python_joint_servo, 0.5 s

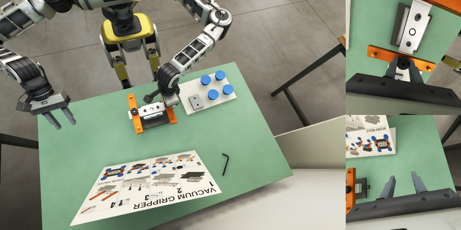R joints 62 72 -55 118 -117 74 42, 491 -318 186, 58 2 -82, 4 -100 0, 43. L joints 87 23 -87 83 -93 91 -26, 491 78 123, 0 0 -100, -100 -7 0, 30. Torso joints 410. Base. Camera 758 -6 762, -30 13 -94, 30 95 4
right.servo_j([1.090, 1.258, -0.968, 2.058, -2.035, 1.296, 0.731])
right.gripper.move(0.043)
left.servo_j([1.511, 0.398, -1.521, 1.454, -1.624, 1.590, -0.450])
left.gripper.move(0.030)
torso.move(0.410)
base.move(0.000, 0.000, 0.000)

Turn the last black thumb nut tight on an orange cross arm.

right.servo_j([1.080, 1.259, -0.974, 2.058, -2.046, 1.283, 0.735])
left.servo_j([1.512, 0.399, -1.540, 1.454, -1.624, 1.573, -1.630])
left.gripper.move(0.000)
torso.move(0.415)
